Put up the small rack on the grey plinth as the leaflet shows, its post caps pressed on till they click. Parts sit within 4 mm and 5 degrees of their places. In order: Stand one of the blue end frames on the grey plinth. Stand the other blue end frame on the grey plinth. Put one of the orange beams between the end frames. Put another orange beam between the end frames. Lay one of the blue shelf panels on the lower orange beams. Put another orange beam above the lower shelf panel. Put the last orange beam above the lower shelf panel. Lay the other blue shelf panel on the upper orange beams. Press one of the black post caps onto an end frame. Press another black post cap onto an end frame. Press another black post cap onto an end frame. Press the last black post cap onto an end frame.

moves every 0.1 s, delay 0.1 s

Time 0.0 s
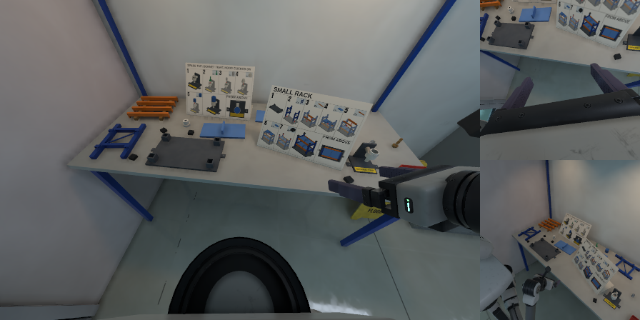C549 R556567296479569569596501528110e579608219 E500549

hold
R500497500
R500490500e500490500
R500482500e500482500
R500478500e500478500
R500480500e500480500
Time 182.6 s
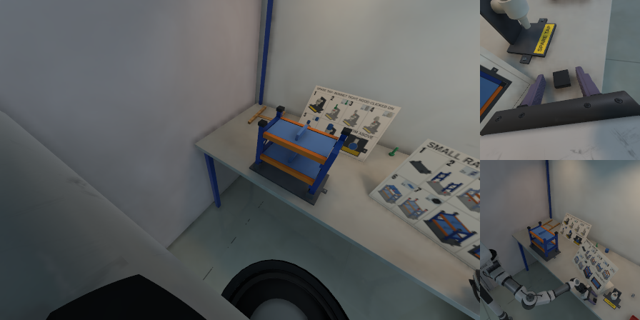C546 R702660252578559479475500403058e586605208 E532546

R500500500500500500460
R500500501500500500460
R500500501500500500462
R500500500
hold
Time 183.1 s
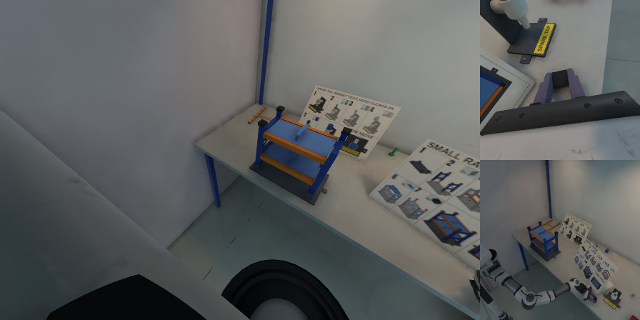C546 R702660252578560480474501403028e586605208 E532546

hold
hold
hold
R498485501500499500500e502488495
R494469505500498500500e500481489
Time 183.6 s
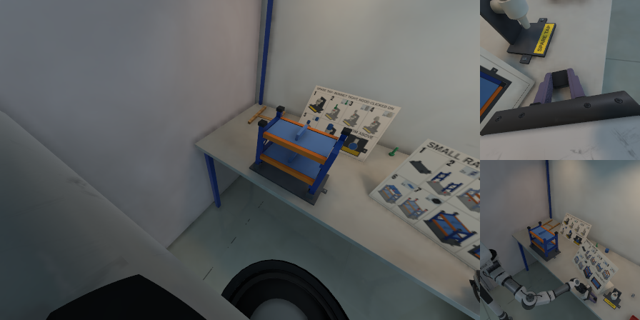C546 R701658252578560480475501403028e586604207 E532546

R482462514500495501500
R469466525500492503500
R459469534500489503500
R454471538500488503500
R452472539499487503500e494481485
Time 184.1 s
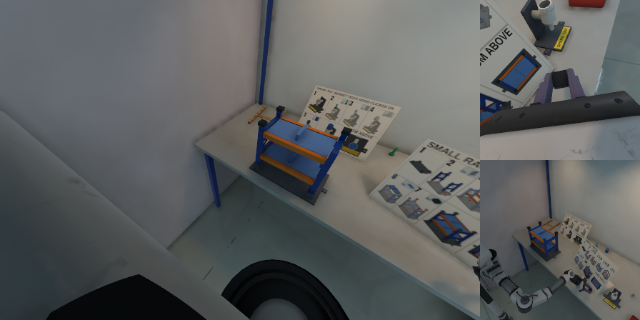C546 R687642263578562490488500401028e584596199 E532546

R451473540500486503500
R451473540500486503500
R451473541500486503500
R451473540500487502500e501482499
R452472540500487502500
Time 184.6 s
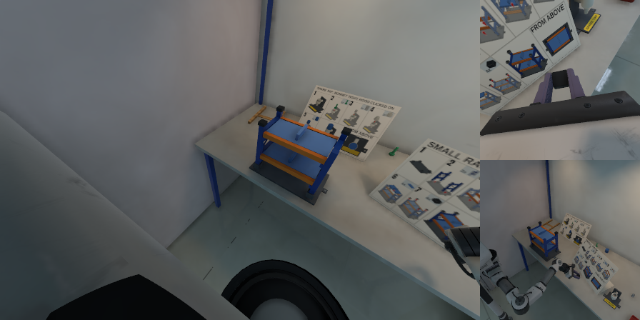C546 R662627283575565509512500401028e582588194 E532546

R451472540500486502500
R451472541501486501500
R451473541501486500500
R451472541501486500500e508482514
R451472540500486500500e509481516
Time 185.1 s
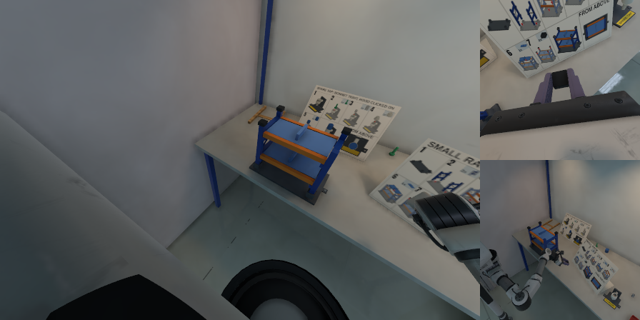C546 R633611306570566529538501407028e585578198 E532546

R451471540501486500500e510483520
R452472540501486499500
R452471540501487499500
R451473540501487499500
R451472540501486499500
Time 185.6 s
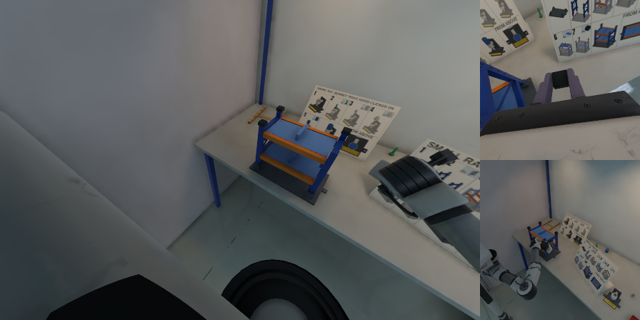C546 R607596326562564546559501419028e591569211 E532546

R451472540502486498500e509481535
R452472539502487498500e508480537
R453474538502487497500e506481538
R457479535502488498500
R469495525502491498500
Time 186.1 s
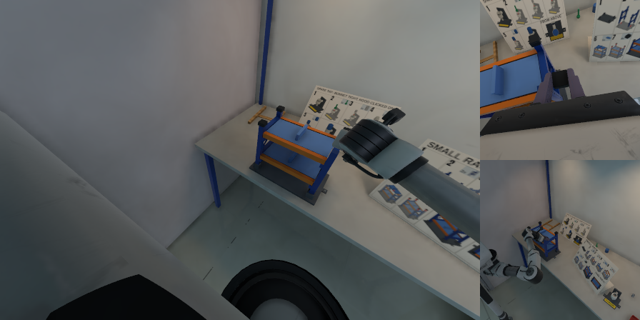C546 R585583344553560560575500434028e594561227 E532546

R482510515501495499500
R492511506
hold
R500501500
hold
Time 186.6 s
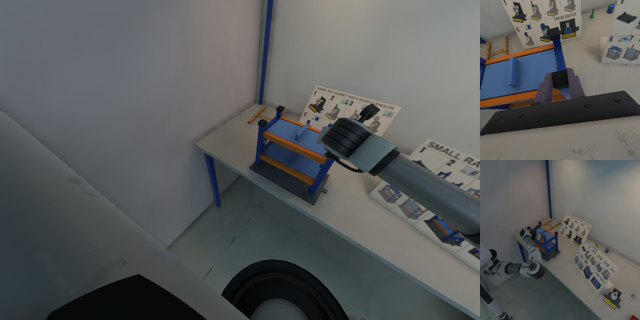C546 R577585350549559564579500439028e595561235 E532546

hold
hold
hold
R500501500500500502500
R501502500500499505500
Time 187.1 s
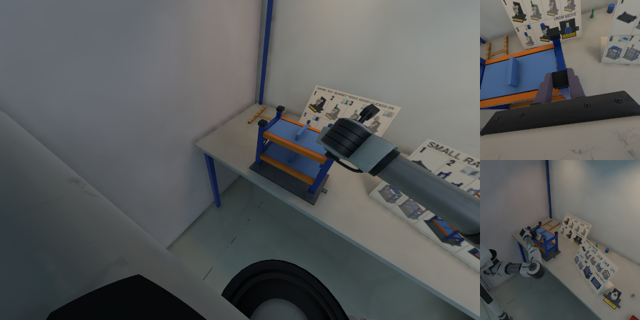C546 R577585350549559564579500439028e595561235 E532546

R501503500500499506500
R501503499499500506500
R501503499499500505500
R501503500499500505500
R501505500500500505500
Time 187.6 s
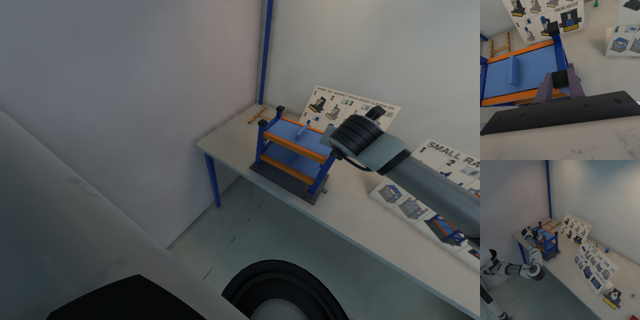C546 R578587350542565563579508439028e596564233 E532546

R500505500500500504500
R497504500
R495502500500500500500
R496502499500500496500
R498504499500500492500
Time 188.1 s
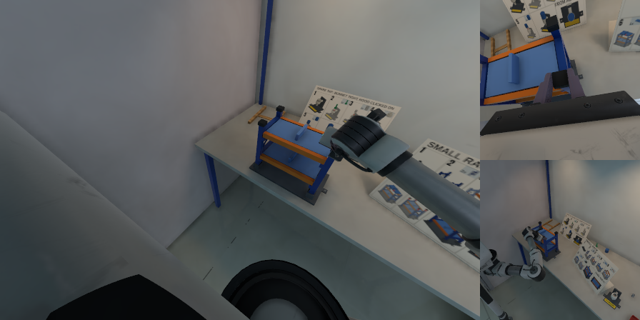C546 R577589350541565563579509439028e596565234 E532546

R499506499500500491500
R500508500501500493500
R501510500500500495500
R501511499500500497500
R500510499
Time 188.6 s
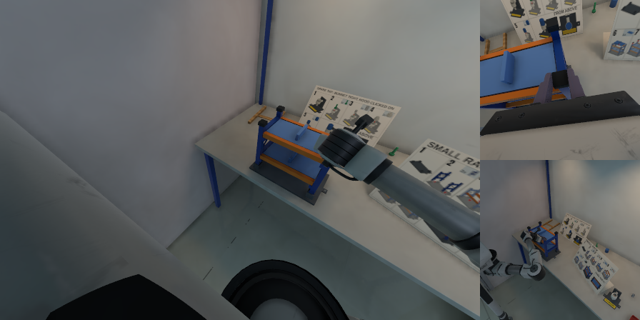C546 R577592350549559564579501439028e596565235 E532546

R500508500
R500503501
R501498501
R500496500
hold
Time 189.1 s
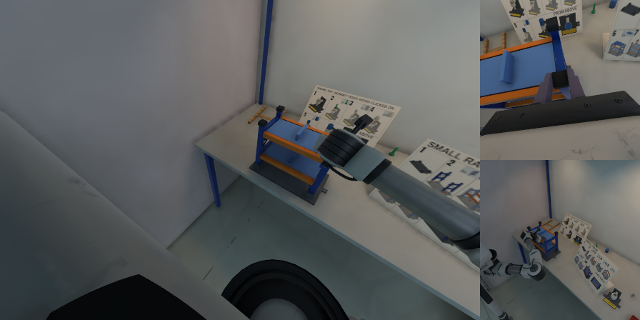C546 R577592350549560564579501439028e596564235 E532546

hold
hold
hold
R500497499501500499518
hold
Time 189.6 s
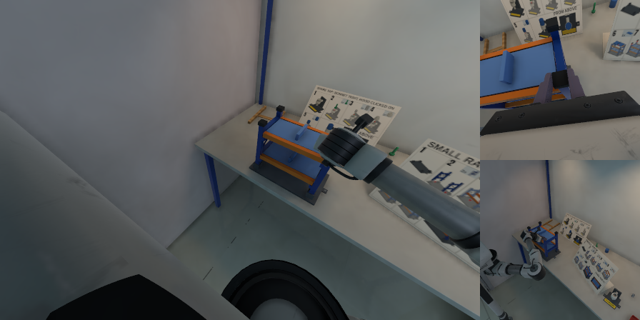C546 R577591350549560564579501439028e596564235 E532546

hold
hold
R499501500500500500500
hold
R500501500
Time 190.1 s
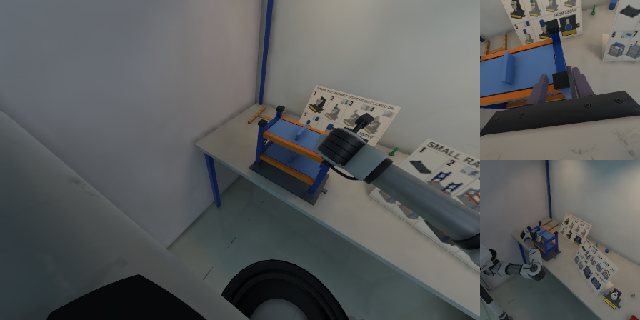C546 R577591350549559564579501439046e596564235 E532546

hold
hold
hold
R495490494
R490478487500500500524e496486492
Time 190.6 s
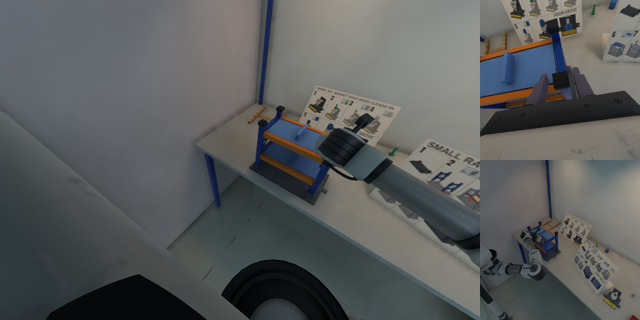C546 R576589349549559564579501439046e596563234 E532546

R487470481e494481487
R486467478
R485466477
R486466477
R488473481
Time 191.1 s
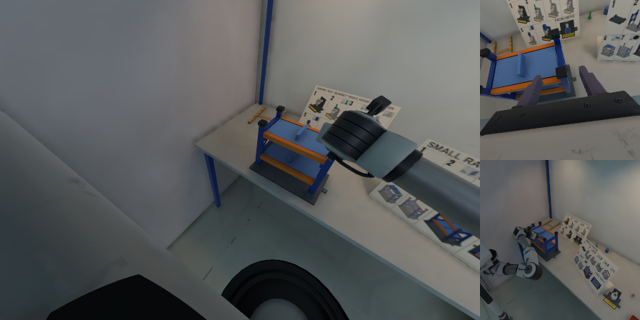C546 R570574339549559564579501439070e593556228 E532546

R492481487
R496491494
hold
hold
hold
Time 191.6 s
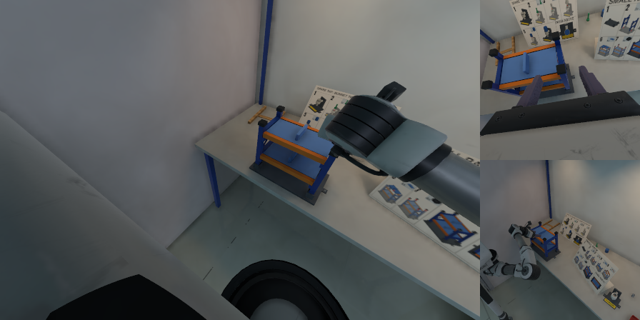C546 R567568334549559564579501439070e591553225 E532546

hold
hold
hold
hold
hold
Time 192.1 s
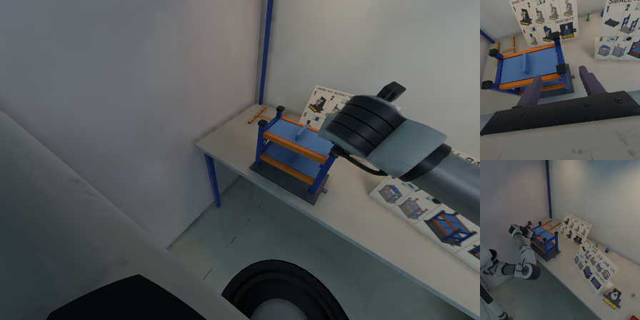C546 R567568334549559564579501439070e591553225 E532546

hold
hold
hold
hold
hold
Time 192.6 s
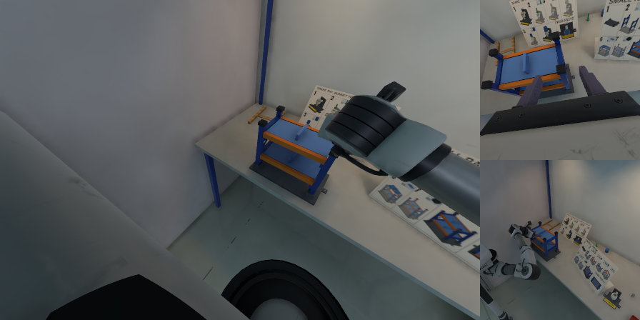C546 R567568334549559564579501439070e591553225 E532546

hold
hold
hold
hold
hold
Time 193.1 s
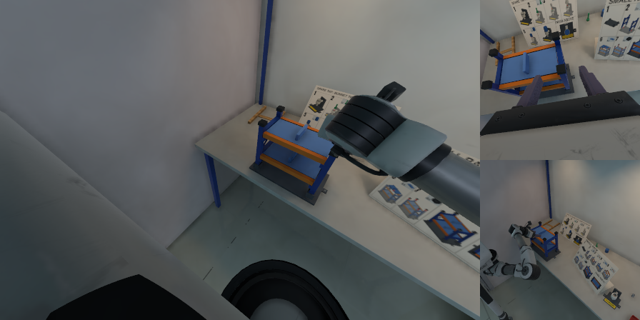C546 R567568334549559564579501439070e591553225 E532546

done
